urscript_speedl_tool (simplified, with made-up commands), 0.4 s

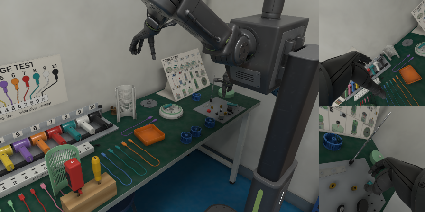R 432 692 1440, 0 100 -1, 23 1 97, 29, tips 13 19 104, 20 60 105, 6 60 105, -8 34 55, -18 33 50. L -50 296 976, 0 100 0, 70 0 -71, 81, tips 13 10 103, 18 -89 104, 3 -90 105, -11 -90 102, -24 -88 86. Base. Camera 1582, 1 48 88, 100 -2 0

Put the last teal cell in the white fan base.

right: speedl(in_tool([-0.088, 0.050, 0.063, -0.02, -0.01, 0.27]), a=5)
right: rq_move(164)
right: set_thumb([0.000, 0.000, 0.000])
right: set_index([0.000, 0.000, 0.000])
right: set_middle([0.000, 0.000, 0.000])
right: set_ring([0.000, 0.000, 0.000])
right: set_little([0.000, 0.000, 0.000])
left: speedl(in_tool([0.001, 0.000, 0.000, 0.00, 0.00, 0.00]), a=5)
left: rq_move(0)
left: set_thumb([0.000, 0.000, 0.000])
left: set_index([0.000, 0.000, 0.000])
left: set_middle([0.000, 0.000, 0.000])
left: set_ring([0.000, 0.000, 0.000])
left: set_little([0.000, 0.000, 0.000])
set_base([0.000, 0.000, 0.000])
